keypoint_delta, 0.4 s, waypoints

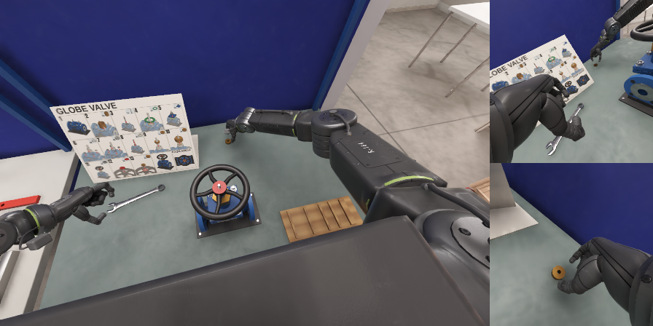R -65 626 529, -20 98 -8, -39 0 92, 25, tips 13 13 105, 13 66 105, 5 36 63, -8 34 56, -18 33 50. L -363 478 160, 39 92 9, -11 14 -98, 25, tips 13 -13 90, 13 -66 91, 6 -36 62, -8 -33 56, -18 -33 50. Base. Head -13 58. Camera 669, 0 85 53, 100 0 0

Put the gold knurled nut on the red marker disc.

R489528499499501505502501496t500500500i500500500m500500501r501500500l500501500 L500500500499501496500500504t500500500i500500500m500500500r500500500l499500499 B500500500 E500500
